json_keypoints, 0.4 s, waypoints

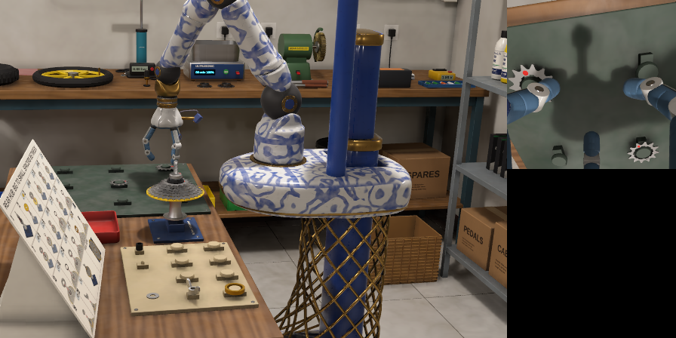R 355 -170 69, 0 1 -100, 60 80 1, 69, tips 0 -42 147, 36 21 147, -36 21 147. Base. Camera 602 2030 689, -22 -93 -28, -98 21 4
{"arm": {"points": [354.3, -171.6, 188.6, 328.3, -205.6, 68.1, 381.5, -134.8, 69.1], "thumb": [0.0, -42.4, 146.5], "index": [36.5, 21.4, 146.8], "middle": [-36.5, 21.3, 146.7]}, "base": [0.0, 0.0, 0.000]}

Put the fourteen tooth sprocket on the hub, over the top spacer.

{"arm": {"points": [349.2, -248.8, 155.7, 323.9, -284.2, 35.4, 375.9, -212.3, 36.0], "thumb": [0.0, -42.2, 146.5], "index": [36.6, 21.6, 146.8], "middle": [-36.6, 21.6, 146.6]}, "base": [0.1, -0.2, 0.000]}
